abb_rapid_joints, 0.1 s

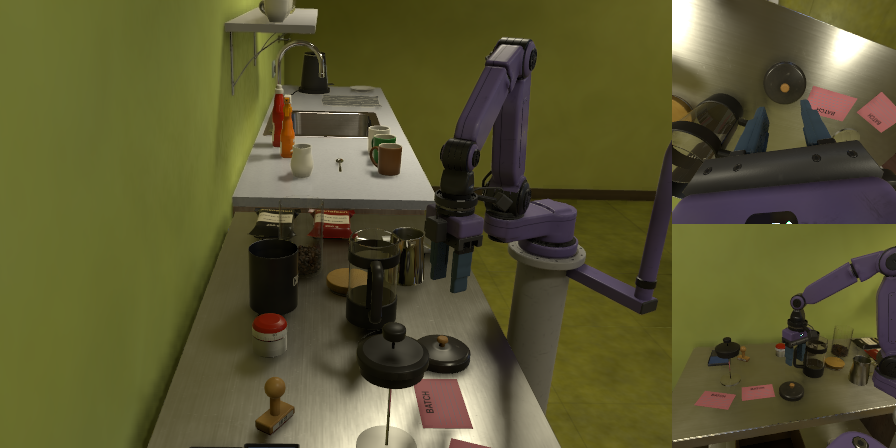R joints 2 -33 9 115 0 55 31, 398 156 156, 0 0 -100, 0 100 0, 46. Camera 1043 936 632, -44 -82 -36, -88 47 3
MoveAbsJ [1.9,-32.9,9.2,115.4,0.4,55.5,30.9], vmax, fine, tool0;
g_MoveTo 45.8;

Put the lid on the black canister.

MoveAbsJ [2.0,-33.1,14.6,119.8,0.4,45.5,30.8], vmax, fine, tool0;
